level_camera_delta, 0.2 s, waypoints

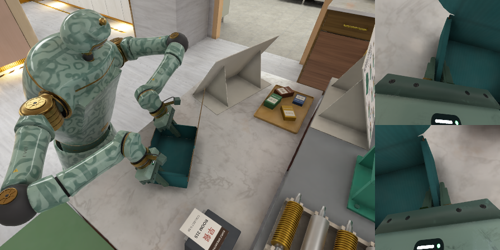R -76 678 395, 49 86 -9, -17 0 -99, 12. L -39 671 621, 53 84 -8, -16 0 -99, 12. Base. Camera 702, 0 71 70, 100 0 0

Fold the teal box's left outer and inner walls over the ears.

R501509499499500498500 L501505499500500500502 B500500500
